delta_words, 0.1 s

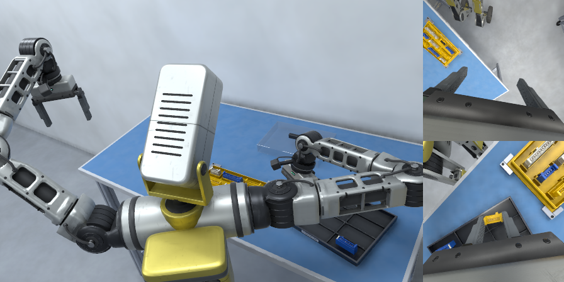R 104 848 823, -31 94 -13, -39 0 92, 38. L -502 487 901, 0 100 0, -100 0 -3, 110. Base. Camera 927, -10 57 81, 99 17 0

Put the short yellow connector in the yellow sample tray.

R left 38 up 20 away 19 ccw 5 close 37 L right 0
